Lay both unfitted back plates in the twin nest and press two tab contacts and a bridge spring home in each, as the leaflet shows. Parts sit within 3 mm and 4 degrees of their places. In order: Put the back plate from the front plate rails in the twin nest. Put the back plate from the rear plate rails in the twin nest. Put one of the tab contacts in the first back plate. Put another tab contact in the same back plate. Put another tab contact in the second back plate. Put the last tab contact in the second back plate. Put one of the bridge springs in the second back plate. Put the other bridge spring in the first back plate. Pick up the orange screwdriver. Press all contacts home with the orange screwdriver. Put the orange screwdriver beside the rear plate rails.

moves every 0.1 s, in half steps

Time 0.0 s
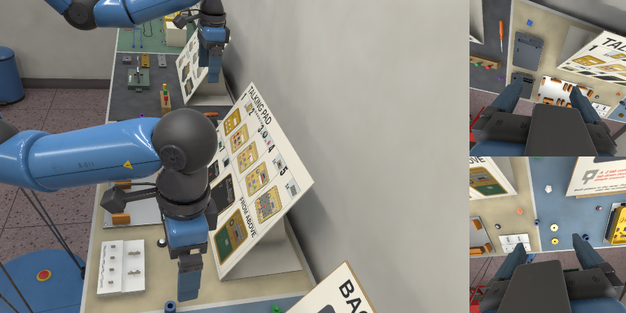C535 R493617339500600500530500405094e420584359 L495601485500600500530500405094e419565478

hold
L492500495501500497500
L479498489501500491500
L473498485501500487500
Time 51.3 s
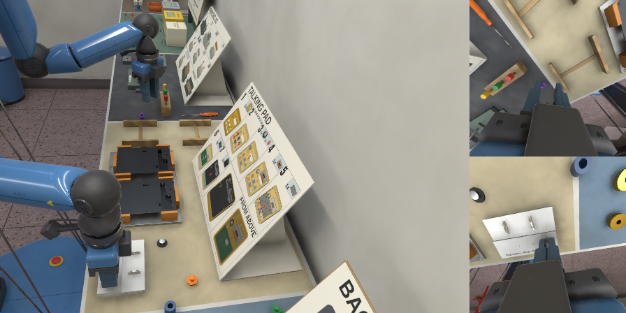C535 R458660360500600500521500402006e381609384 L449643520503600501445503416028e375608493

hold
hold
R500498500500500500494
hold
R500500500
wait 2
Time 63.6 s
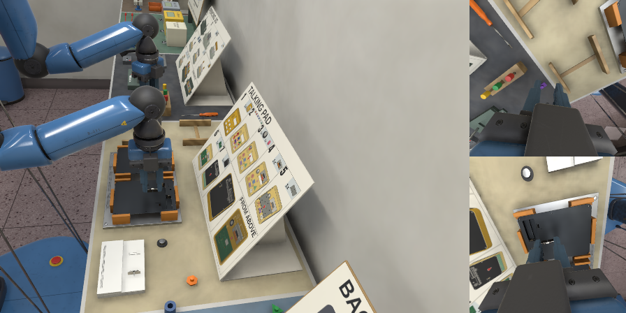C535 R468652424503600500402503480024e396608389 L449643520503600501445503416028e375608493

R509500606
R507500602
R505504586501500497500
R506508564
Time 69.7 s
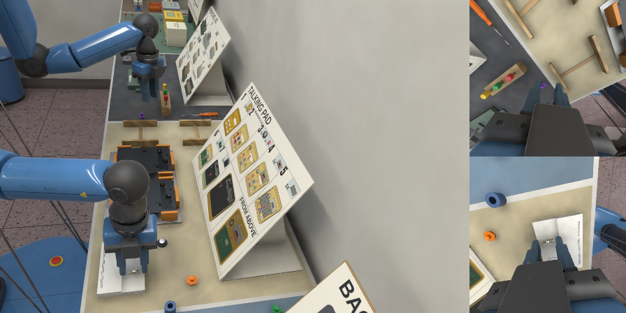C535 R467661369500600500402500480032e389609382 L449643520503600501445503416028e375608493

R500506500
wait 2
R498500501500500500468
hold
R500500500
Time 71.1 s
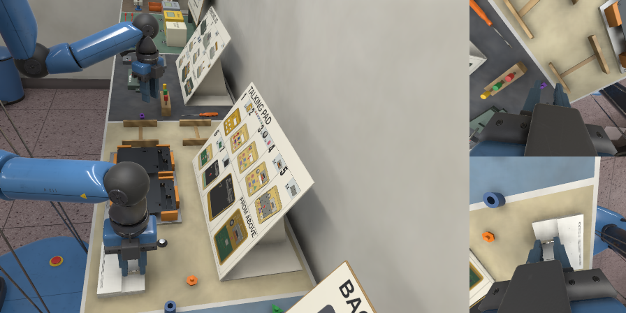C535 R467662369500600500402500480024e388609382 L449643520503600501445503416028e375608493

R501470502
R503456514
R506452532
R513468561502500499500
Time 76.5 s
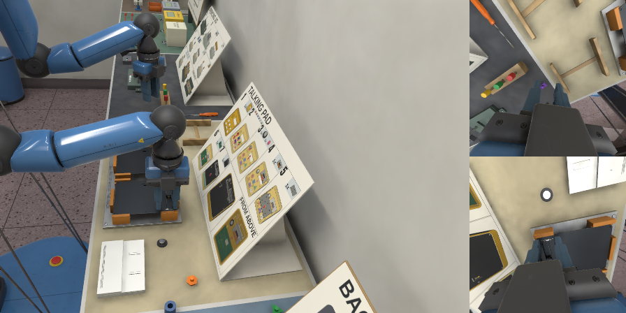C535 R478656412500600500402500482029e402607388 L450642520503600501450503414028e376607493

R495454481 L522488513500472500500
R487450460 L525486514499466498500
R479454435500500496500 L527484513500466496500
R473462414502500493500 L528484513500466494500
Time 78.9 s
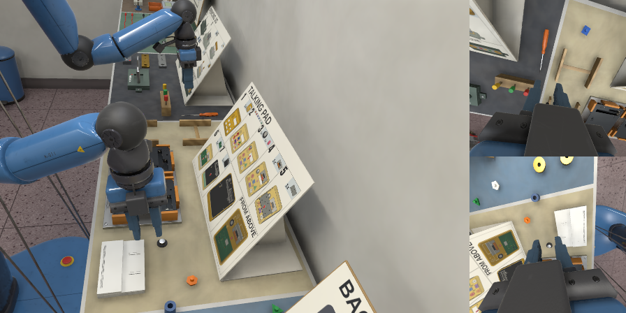C535 R477634370515599498403514481029e394609383 L480633531509600504526501403028e403602501

B513498500
hold
R489494500499500498500
hold
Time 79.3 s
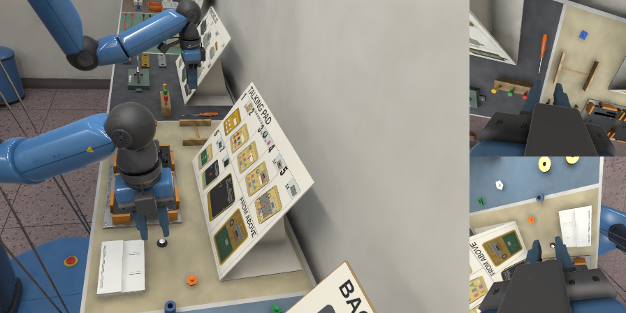C535 R478634370515599497403515481029e398609384 L481632531509600504526501403028e406602501

hold
hold
hold
hold
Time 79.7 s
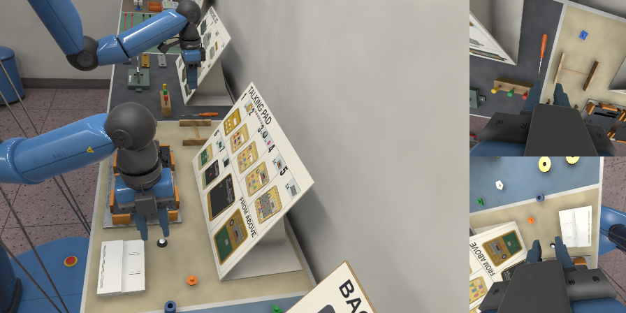C535 R479634370515599497403514481029e397609384 L482633531509600504526501403028e406602501

hold
hold
R497502499 L497502499
R500514500e500514500 L500514500e500514500
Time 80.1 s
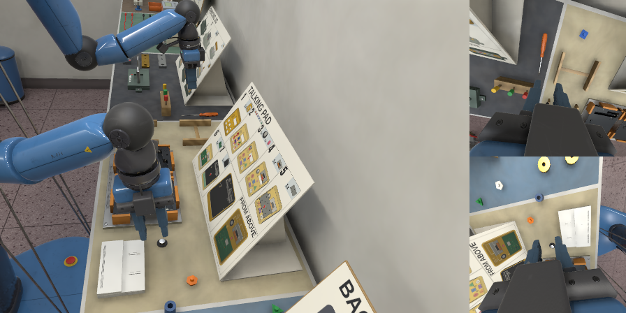C535 R478634370515599497403515481029e397609384 L481632531509600504526501403028e406602501

R503530501e502532499 L503530501e500532500
R503544501e500542500 L503544501e500542500
R500548500e498542501 L500548500e497542499
R497546499e496540501 L497548499e497542499
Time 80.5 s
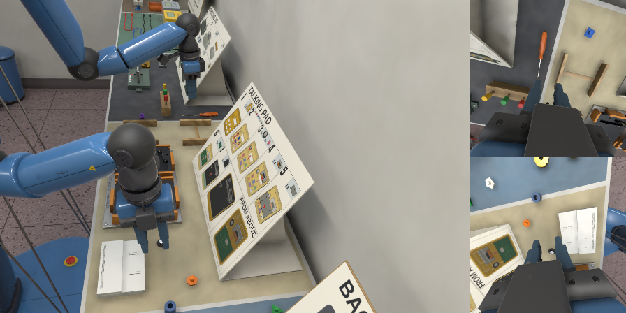C535 R479645370515599497403514481029e397617384 L481643531509600504526501403028e406610501

R497540499e500540500 L497540499e500540500
R500528500e506540500 L500526500e504538500
Re506524500 Le505522502
hold
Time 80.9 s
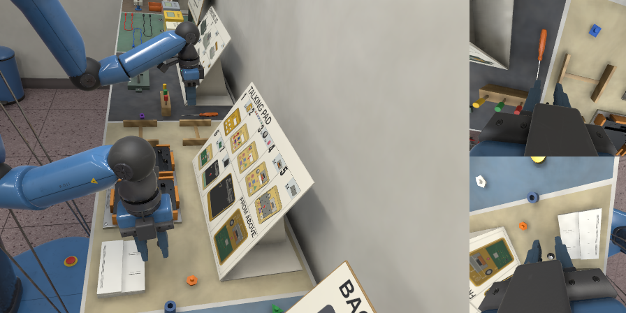C535 R479649370515599497403515481029e398625384 L481648531509600504526501403028e406618501

hold
hold
hold
L509504507497500510500
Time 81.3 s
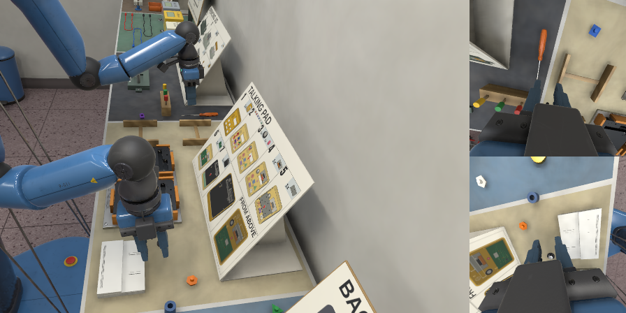C535 R478650370515599497403515481029e398624384 L481648531508600503526501403028e406617501

L522506517495500519500
L532504526496500517500
L537506531498500511500
L540506532499500513500
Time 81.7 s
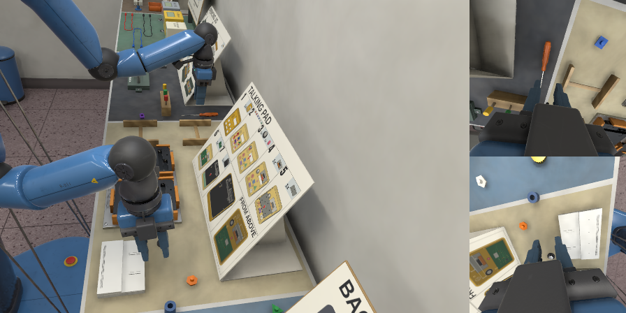C535 R479650370515599497403515481029e397624384 L489650537495600500526502403028e418611507

L537504531498500518500
L528506523496502523500
L519510516491502527500
L510518509489500528500
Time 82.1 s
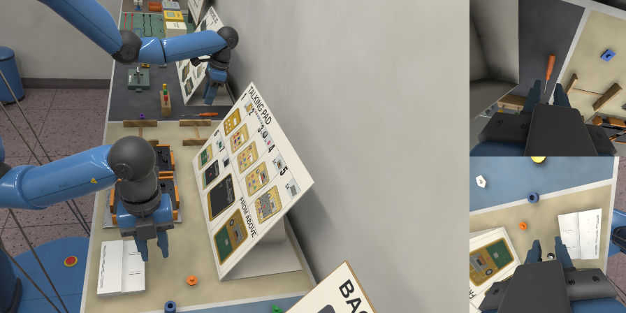C535 R478650370515599497403515481029e397624384 L495652542476597495525501403028e433599513

L501526502489500526500
L497530499493500516500
L497528499
L497516499
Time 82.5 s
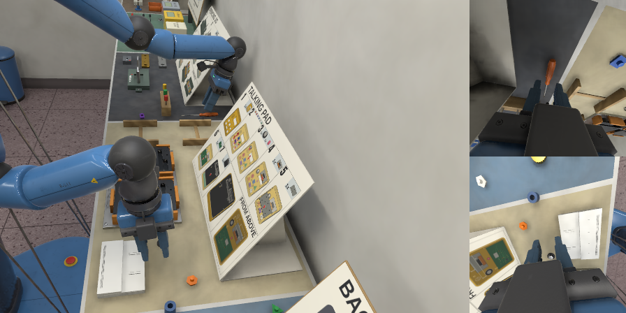C535 R479650370515599497403515481029e397624384 L494658542467594491525500403028e441588517

hold
hold
L500502500
hold
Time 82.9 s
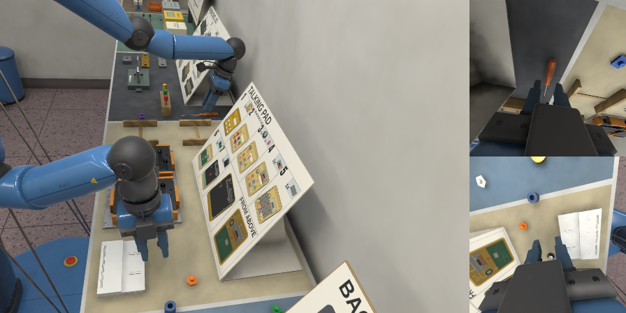C535 R478650370515599497403515481029e397624384 L494658542467594491525500403028e441589516

L500502500
L500512500500498500500
L500522500
L500526500500498500500
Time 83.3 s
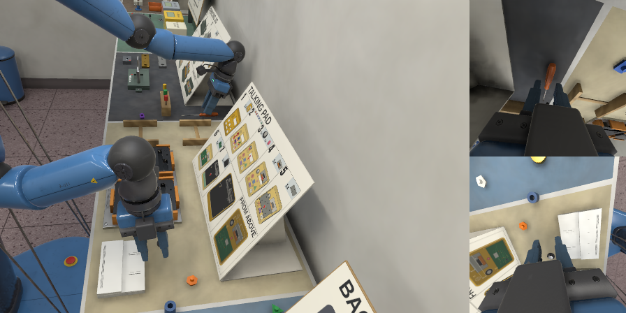C535 R478650370515599497403515481029e398624384 L494662542467594491526500403028e442587517

L500524500
L500518500
L497512499
hold
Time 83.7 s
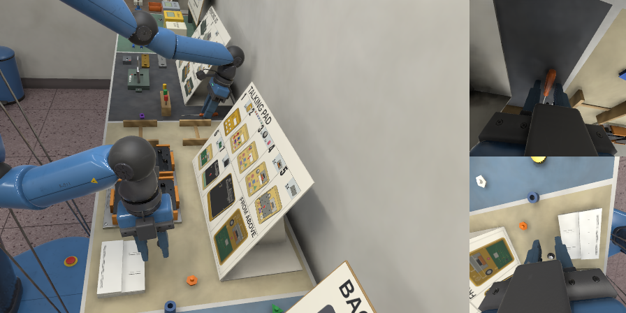C535 R478650370515599497403515481029e397624384 L494665542467594491526500403028e443585518

hold
hold
L500502500500500500472
hold
hold
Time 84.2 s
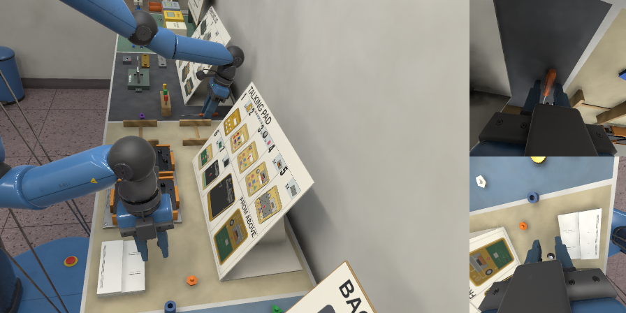C535 R478650370515599498403515481029e397624384 L494665541467594491526500403028e443585518

hold
hold
hold
hold
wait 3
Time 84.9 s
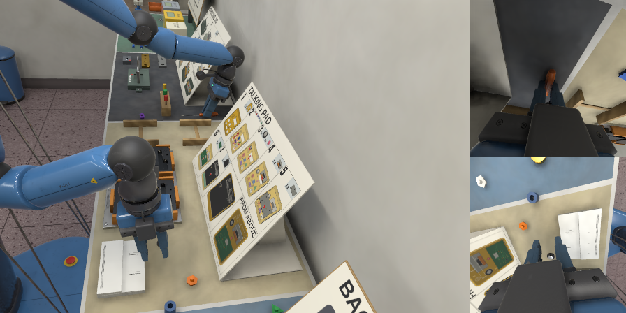C535 R478650370515599498403515481029e397624384 L494665541467594491526500403013e443585518

L500486500
L500466500
L505448492501502497500
L510438481503506490500
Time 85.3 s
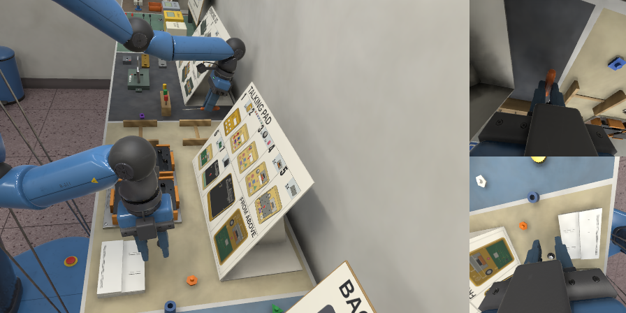C535 R479650370515599497403515481029e398624384 L495657540469595492525500403013e440590516

L515448466504512481500
L521464453505516474500
L520472447506516470500
L517474444505516468500
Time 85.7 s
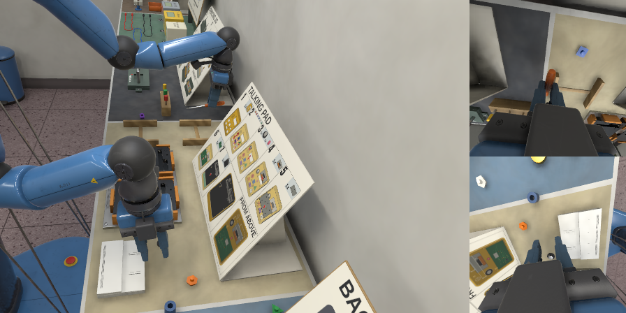C535 R478650370515599497403515481029e398624384 L499648530489599499514500401013e432601508

L510474443503518469500
L507474441503518469500
L503474441500518468500
L500474438499518468500
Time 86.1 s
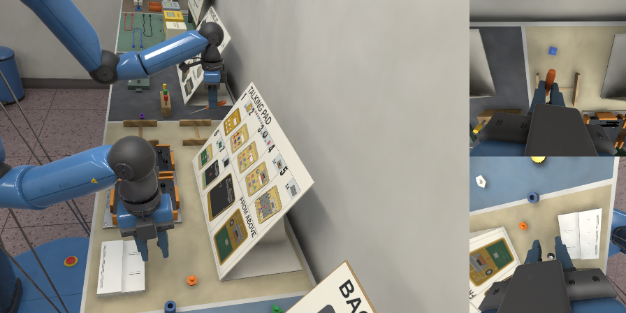C535 R478650370515599497403515481029e398624384 L500642517514599500500500400013e421611500

L495474438499516468500
L493474436499516468500
L489474438497518469500
L486476435497518469500
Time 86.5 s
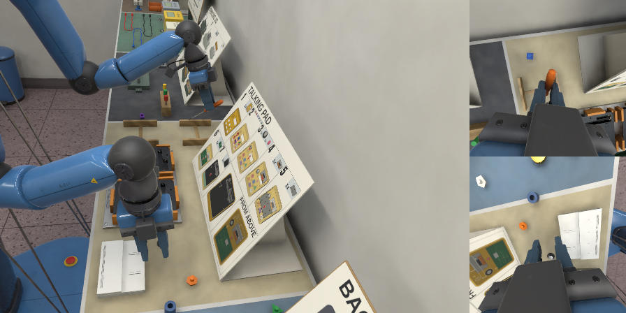C535 R478650370515599497403515481029e398624384 L498636503537593495487500401013e408618495

L481478434494516468500
L479478433492516469500
L476480432492518469500
L473484431492518469500
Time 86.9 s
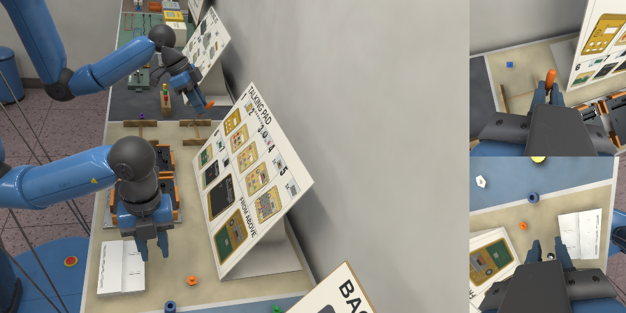C535 R478650370515599497403515481029e398624384 L493632488557581485474500403013e392622491

L470486428490518469500
L466488429488518470500
L464492428488518470500
L461494427488518470500
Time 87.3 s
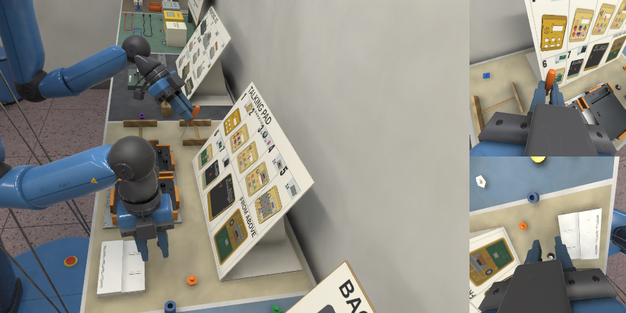C535 R478650370515599497403515481029e398624384 L486630472571564470461500408013e373624489

L457498429487518471500
L453502428485516472500
L452506426485516472500
L454510430485518472500
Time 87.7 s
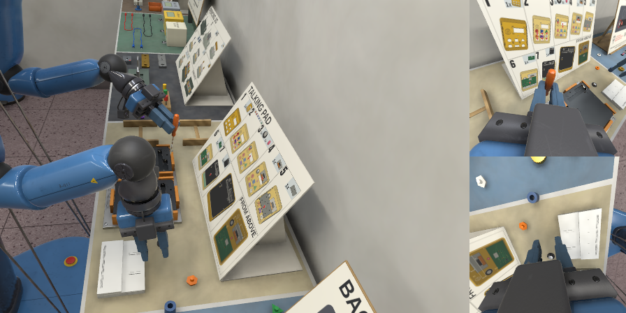C535 R478650370515599497403515481029e398624384 L475630455578544455450500414013e354622491

L463514448488514479500
L475516469491508488500
L487522483496504495500
L495524493499502498500
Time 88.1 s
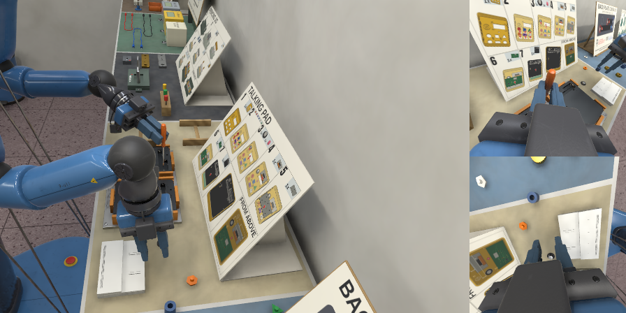C535 R478650370515599497403515481029e397624384 L470634449578535449445500416013e346620494

L499514498
L500504500
hold
hold
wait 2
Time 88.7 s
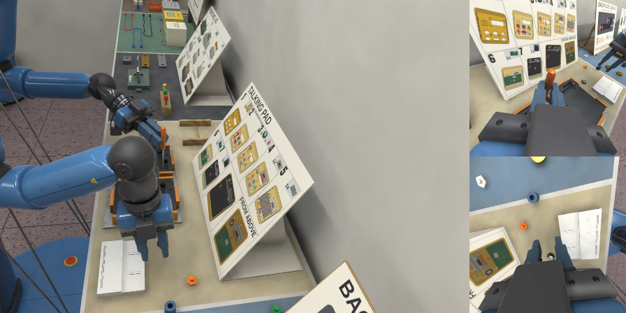C535 R478650370515599497403515481029e397624384 L470636449578535448445500416013e346620494

L501500497
hold
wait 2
L500500500
L498504501
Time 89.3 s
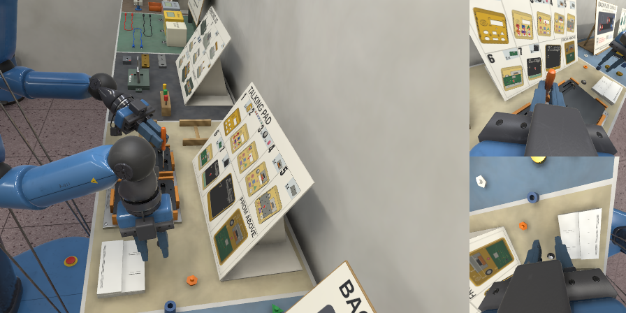C535 R478650370515599497403515481029e397624384 L471636449578534448445500416013e346620494

hold
L500506500
L498514501
L498518501
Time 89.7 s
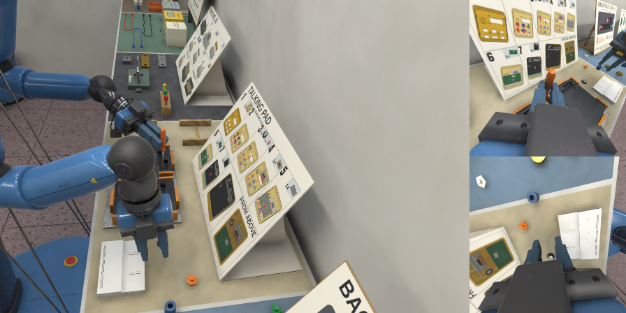C535 R478650370515599497403515481029e397624384 L470637449579533448445500416013e346619494

L497520503
hold
L500518500
hold
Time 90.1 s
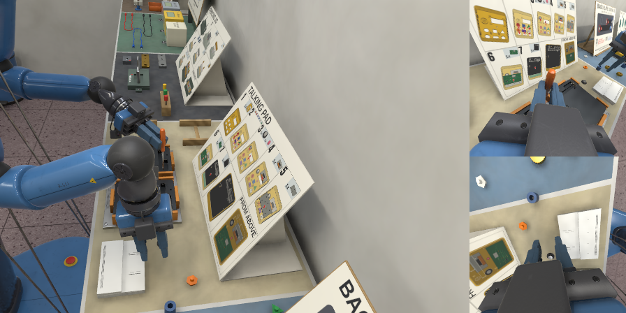C535 R478650370515599498403515481029e397624384 L470637449579532448445500416013e345619494

L500516500
L500508500
L502496499
L501488502
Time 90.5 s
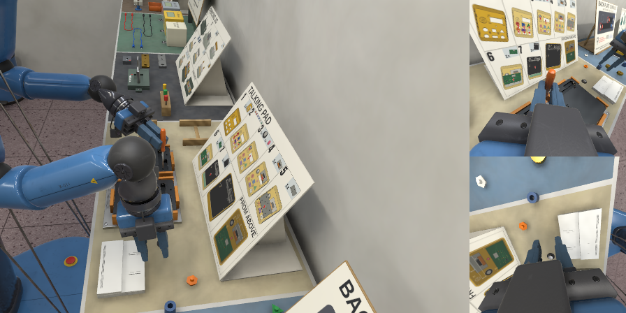C535 R478650370515599497403515481029e397624384 L470637449578534448445500416013e346620494

L502482499500500500500
L505488474
L510494447
L516500425
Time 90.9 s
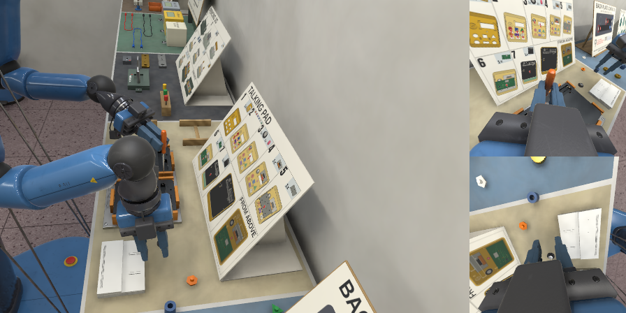C535 R478649370515599497403515481029e398624384 L472635441579534449445500416013e349620496

L519500411
L520498407
L518500407
L514500415
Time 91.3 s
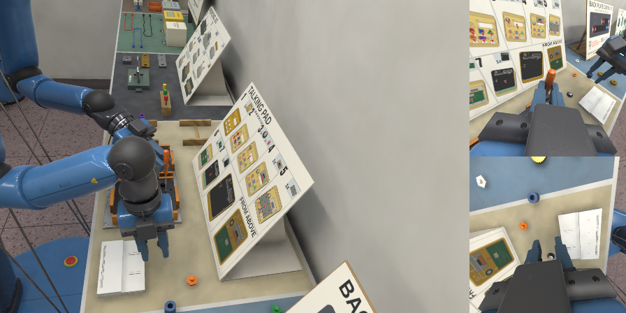C535 R479650370515599497403515481029e398624384 L476635421579534449445500416013e363623496

L512500427
L509504451
L505506474
hold
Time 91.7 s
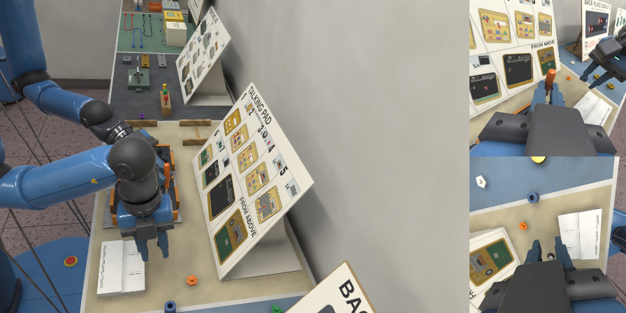C535 R478650370515599497403515481029e397624384 L478635411579534448445500416013e370624492

L500502500
hold
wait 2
L500502500
L498504501
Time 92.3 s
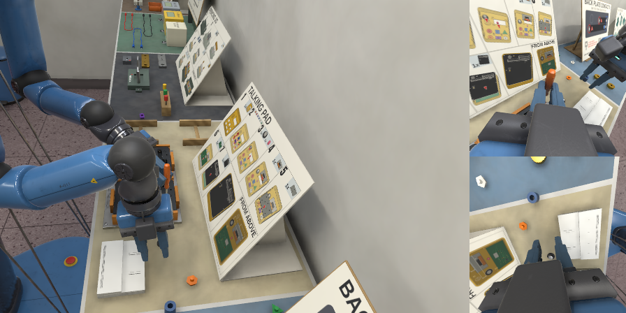C535 R478650370515599497403515481029e397624384 L478636411579534448445500416013e370624492

L498504501
L500504500
L498512501
L496518501
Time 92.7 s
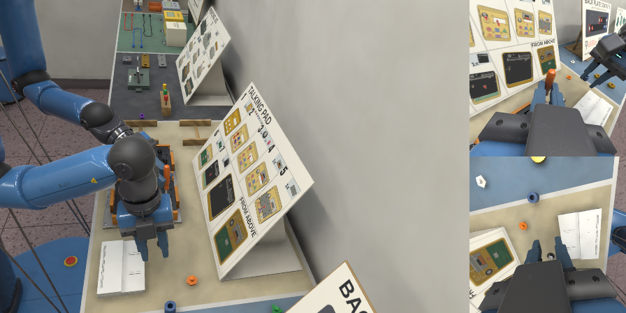C535 R478650370515599497403515481029e397624384 L478637411579533448445500416013e370624492

L496520501
hold
hold
hold
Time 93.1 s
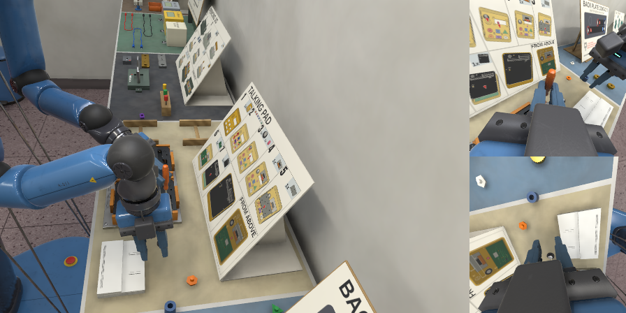C535 R478650370515599497403515481029e397624384 L478637411579531448445500416013e370624493

L502510499
L502500499504500505500
L502496499
L502496499
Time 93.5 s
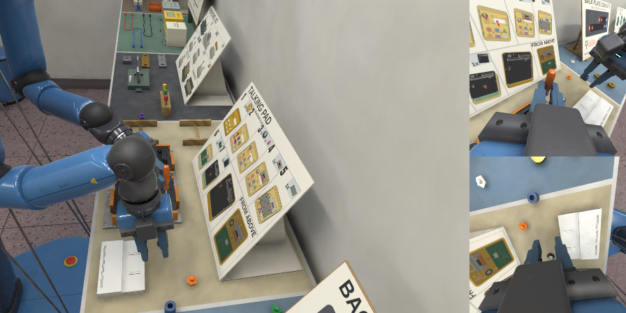C535 R478650370515599497403515481029e398624384 L478637411579534449445501416013e370624492

L503496501
L503496501
hold
hold
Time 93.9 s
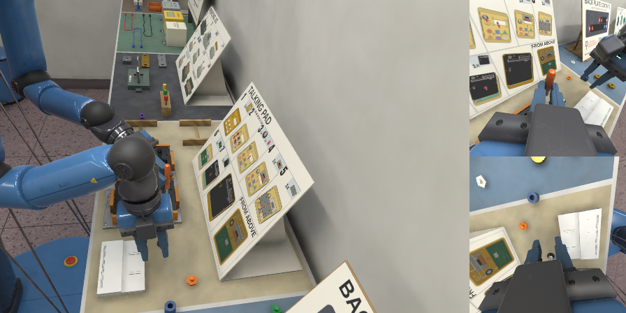C535 R478650370515599497403515481029e398624384 L479636411579534449445501416013e371624492

hold
L500502500
hold
L498502501
L498504501
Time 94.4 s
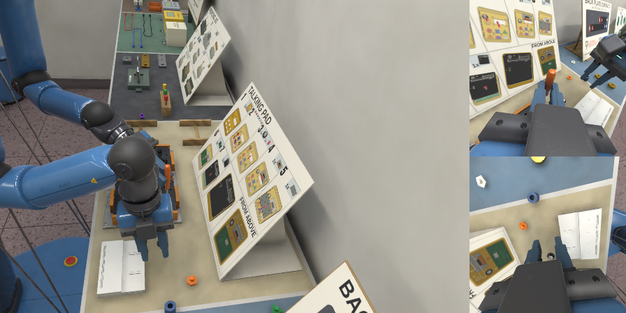C535 R478650370515599497403515481029e398624384 L478636411579534449445501416013e371624492

L498514501
L498520501
L497522503
hold
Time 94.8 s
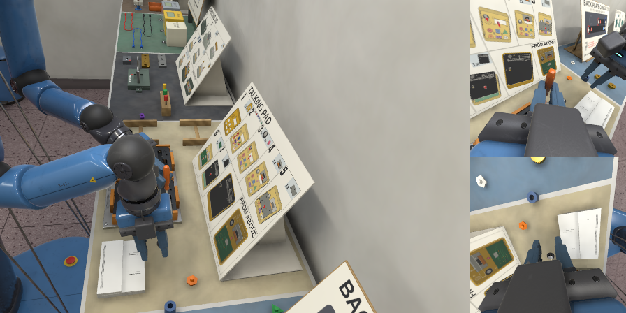C535 R478649370516599497403515481029e397624384 L478637412580531448445501416013e370624492

hold
L502510499
L502498499
L501490502
